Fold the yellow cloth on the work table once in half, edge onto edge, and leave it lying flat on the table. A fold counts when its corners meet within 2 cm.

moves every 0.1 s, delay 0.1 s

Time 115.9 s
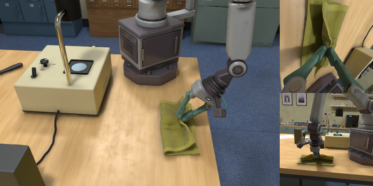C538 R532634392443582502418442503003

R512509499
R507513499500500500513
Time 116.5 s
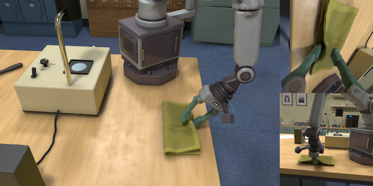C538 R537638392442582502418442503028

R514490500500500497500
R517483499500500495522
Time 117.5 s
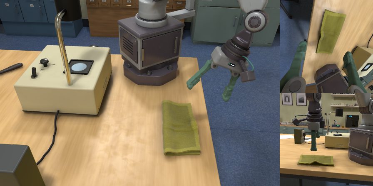C538 R547608391464593501407464503100

hold
hold
R496514499500500497467
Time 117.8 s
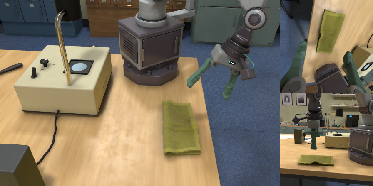C538 R547608392464593501407464503100

R492529498500500494460
R489540497500500493460
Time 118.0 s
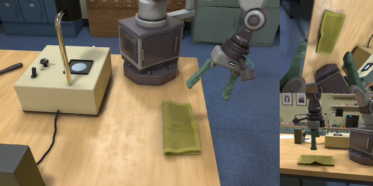C538 R546612391467594501406467503090

R488545497499500492460
R488546499499500493460
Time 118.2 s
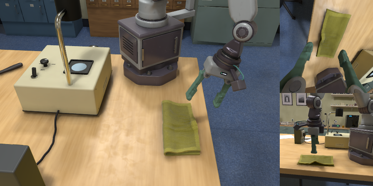C538 R544618391471596501404470503061

R489544500500500496466
R494536500500500498500
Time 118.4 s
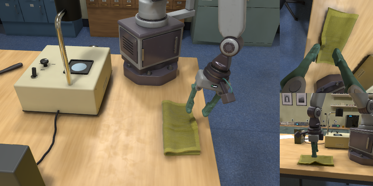C538 R541631391476597501403476503019

R498526499
R500514500
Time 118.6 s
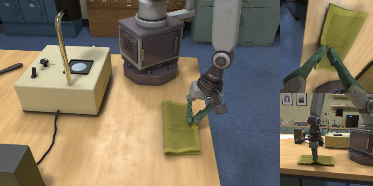C538 R539637391477597501403477503005

R501503500500500500504
R501490500
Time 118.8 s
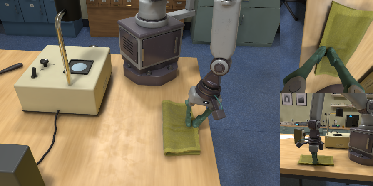C538 R539641391478597501403478503005

R501478499500500500529
R501467500
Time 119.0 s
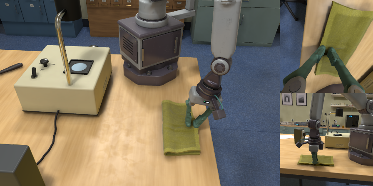C538 R540638391478597501403477503011

R502459501500500500540
R504456500500500500539
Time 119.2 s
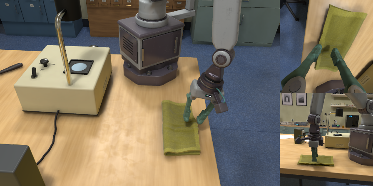C538 R540632390478597501403478503036

R505456500500500500540
R506460500500500500528
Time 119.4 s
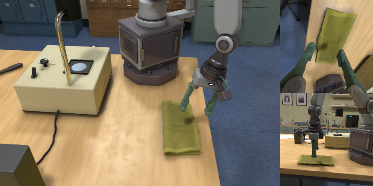C538 R541622390478598501403478503072

R505468500
R503482500
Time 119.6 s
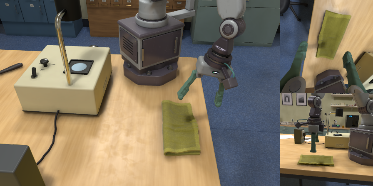C538 R542613390478598500402478503100

hold
hold
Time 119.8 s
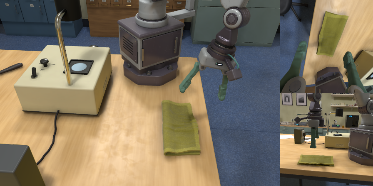C538 R543609390478598500403478503100

hold
R500500500
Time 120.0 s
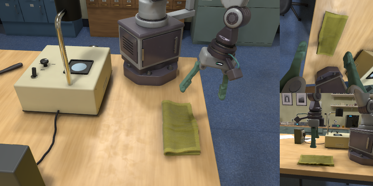C538 R543609390478598501403478503100

hold
hold
